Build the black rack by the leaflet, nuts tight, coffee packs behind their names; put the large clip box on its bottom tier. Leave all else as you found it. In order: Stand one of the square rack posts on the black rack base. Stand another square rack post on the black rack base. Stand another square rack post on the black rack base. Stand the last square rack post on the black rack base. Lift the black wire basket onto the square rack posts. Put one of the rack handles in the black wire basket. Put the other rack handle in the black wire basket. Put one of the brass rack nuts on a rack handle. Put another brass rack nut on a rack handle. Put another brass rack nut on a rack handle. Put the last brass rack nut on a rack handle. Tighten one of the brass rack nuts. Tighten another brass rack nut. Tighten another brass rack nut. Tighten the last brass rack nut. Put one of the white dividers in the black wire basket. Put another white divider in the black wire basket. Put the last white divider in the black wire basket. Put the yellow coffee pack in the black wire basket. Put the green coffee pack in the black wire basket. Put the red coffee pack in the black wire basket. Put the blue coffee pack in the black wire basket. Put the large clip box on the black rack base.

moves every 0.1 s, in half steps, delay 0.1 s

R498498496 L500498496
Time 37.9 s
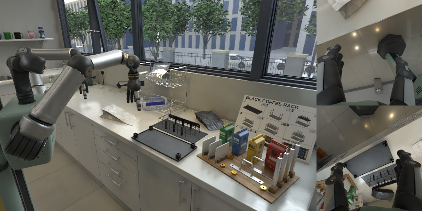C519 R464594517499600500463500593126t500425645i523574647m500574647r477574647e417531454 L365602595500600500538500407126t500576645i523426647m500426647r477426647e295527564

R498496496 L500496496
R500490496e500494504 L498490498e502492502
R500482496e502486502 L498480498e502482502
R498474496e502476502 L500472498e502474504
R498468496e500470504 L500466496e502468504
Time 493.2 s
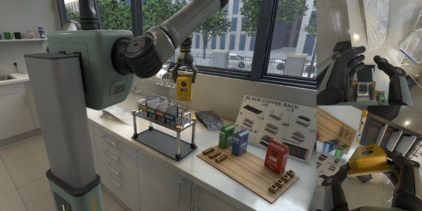C519 R531560521499600498405500531079t500450645i523545647m500547647r477538646e550470449 L424587613499600500572500569021t500520645i523482646m500482647r477482647e371492565

R408470544502452502500e444478557
R408472542502454502500e440480553
R408470542500454502500
R410470542500456502500
R410470542500456502500
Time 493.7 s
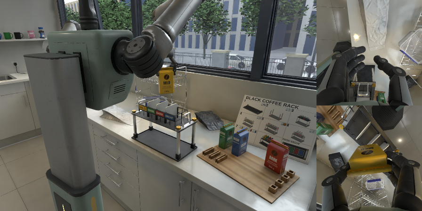C519 R508553532499600498401499490079t500450645i523545647m500547647r477538646e534463464 L424587613499600500572500569021t500520645i523482646m500482647r477482647e371492565

R412474542502454500500
R420488537502452500500
R435508529500454502500
R464540516500458502500
R486566504502462502500
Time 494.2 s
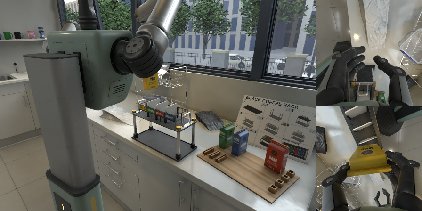C519 R485550544499600497414498448079t500450645i523545647m500547647r477538646e515461475 L424587613499600500572500569021t500520645i523482646m500482647r477482647e371492565

R500566496502472502500
R504546496500486500500
R501522494500496500500
hold
R498496496
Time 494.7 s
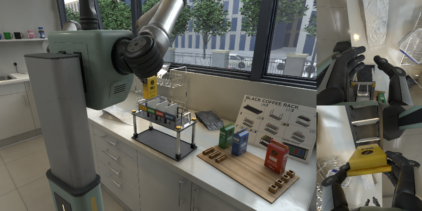C519 R483564545499600497427497431079t500450645i523545647m500547647r477538646e516468480 L425587613499600500572500569021t500520645i523482646m500482647r477482647e371492565

hold
hold
hold
R504498496 L504498496
R505498493 L505496493
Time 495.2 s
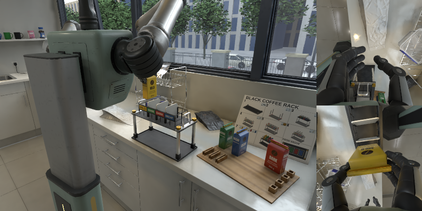C519 R483564545499600497427497431079t500450645i523545647m500547647r477538646e516468480 L424587613499600500572500569021t500520645i523482646m500482647r477482647e371492565

R505498493
hold
hold
hold
R499518492
R499540490498502502500
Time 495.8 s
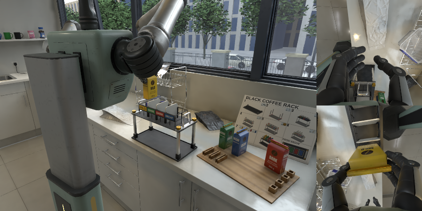C519 R484564545499600497427497431079t500450645i523545647m500547647r477538646e517468480 L425587613499600500572500569021t500520645i523482646m500482647r477482647e371492565

R501562492 L502498496
R502574496
R500578496
R500568496
R499552494
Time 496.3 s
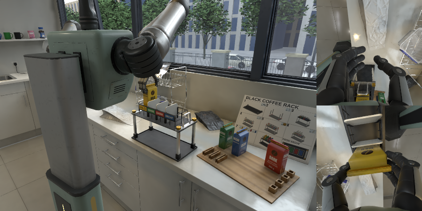C519 R484582544498600496427496432079t500450645i523545647m500547647r477538646e520478486 L425587613499600500572500569021t500520645i523482646m500482647r477482647e371492565

R499534494t500513499i500490499m500490499
R500514496t500504500i500497500m500496500r500501500
Rt500499500i500500501m500500501
Ri500501500m500501500
Rt500499500r500501500
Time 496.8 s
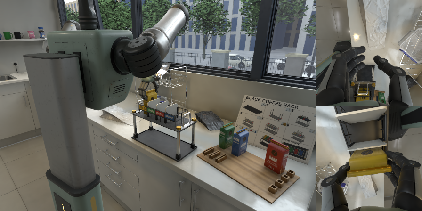C519 R483590544498600497427496432081t500449645i523546647m500548647r477538646e520483488 L425587612499600500572500569021t500520645i523482646m500482647r477482647e371492565

Rt500499500i500501500m500501500r500502500
Rt500497500i500503500m500503500r500504500
Rt500493500i500507500m500507500r500511500
Rt500491500i500509500m500509500r500520500
Rt500494500m500507500r500523499
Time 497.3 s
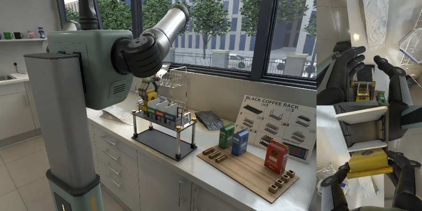C519 R484590544498600496427496432088t500446645i523550647m500552647r477542646e520483488 L425587613499600500572500569021t500520645i523482646m500482647r477482647e371492565

Rt500498500m500503500r500513499
Rr500502500
Rm500499500
Rr500496501
R500494496
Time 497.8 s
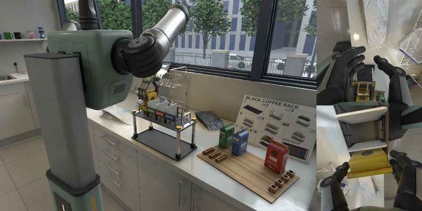C519 R484590544498600496427496432098t500442645i523557647m500558647r477559646e520483488 L425587613499600500572500569021t500520645i523482646m500482647r477482647e371492565

R500476496e495484494
R502454496e495472489
R502440496e494468485
R502432496t500497500i500503500m500502500r500502500e494466481
R505428493500502502500m500503500r500503500e496464478
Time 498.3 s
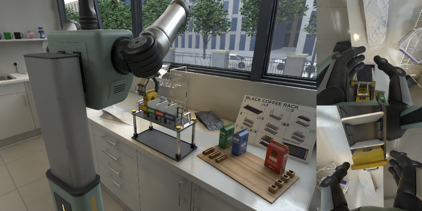C519 R484584544498600497427496432098t500442645i523557647m500557647r477557647e520477485 L425587613499600500572500569021t500520645i523482646m500482647r477482647e371492565

R519436490t500497500
R550470482500502500500
R583506473
R601524469500502500500
R605528468502504500500
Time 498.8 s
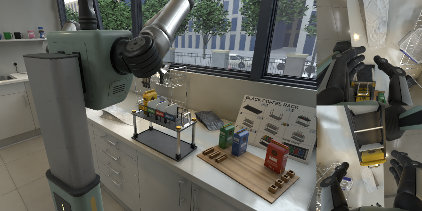C519 R494571541498600497426496433103t500439645i523559647m500560647r477560647e526471477 L425587612499600500572500569021t500520645i523482646m500482647r477482647e372492565

R601528467e549510466
R597526465502502498500
R597526467e551522468
R601528467500502498500e557538469
R601528467500504500500e559548467
